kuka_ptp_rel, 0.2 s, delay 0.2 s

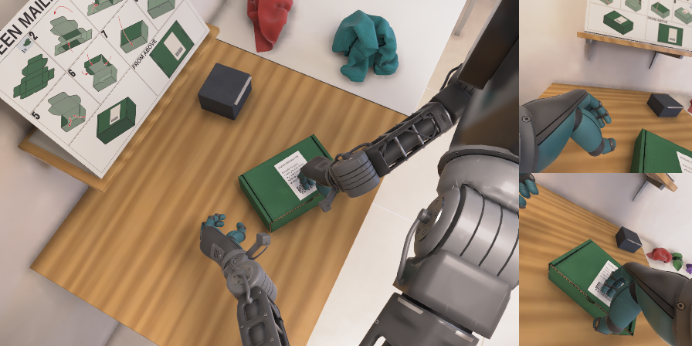R joints 1 5 -65 100 -26 -95 86, 279 56 100, -13 5 -99, 91 -39 -14, 48, tips 15 15 124, 24 78 126, 6 78 125, -10 40 66. L joints 8 73 -59 113 -24 -14 138, 410 241 161, 13 -66 -74, -98 -20 1, 28, tips 16 -26 124, 24 -69 125, 7 -69 125, -10 -40 66. Torso joints 554. Base. Camera 161 483 1138, 23 -36 -91, -88 -47 -4

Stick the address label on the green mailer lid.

R: PTP_REL {A1 1.67, A2 1.08, A3 2.94, A4 0.00, A5 2.38, A6 1.21, A7 -2.37}
R: GRIP(48.6)
L: GRIP(27.7)
